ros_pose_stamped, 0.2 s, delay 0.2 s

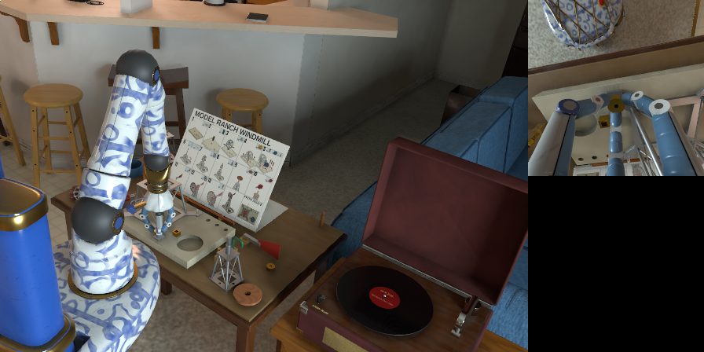R 389 65 65, 1 1 -100, 81 59 1, 19, tips 0 -18 146, 16 8 147, -14 9 146. Base. Camera -656 -641 1009, 81 30 -51, 39 -92 8
pose: {position: {x: 0.3887, y: 0.0651, z: 0.0651}, orientation: {x: -0.453, y: -0.891, z: -0.006, w: 0.000}}
gripper: {position: 0.0193}
thumb: {thumb_x: 0.0000, thumb_y: -0.0181, thumb_z: 0.1460}
index: {index_x: 0.0162, index_y: 0.0083, index_z: 0.1468}
middle: {middle_x: -0.0143, middle_y: 0.0085, middle_z: 0.1461}
base: {forward: 0.0000, left: 0.0000, turn_left: 0.000}

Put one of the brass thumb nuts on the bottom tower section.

pose: {position: {x: 0.3889, y: 0.0649, z: 0.0600}, orientation: {x: -0.453, y: -0.891, z: -0.006, w: 0.000}}
gripper: {position: 0.0176}
thumb: {thumb_x: 0.0000, thumb_y: -0.0192, thumb_z: 0.1460}
index: {index_x: 0.0160, index_y: 0.0084, index_z: 0.1467}
middle: {middle_x: -0.0146, middle_y: 0.0085, middle_z: 0.1462}
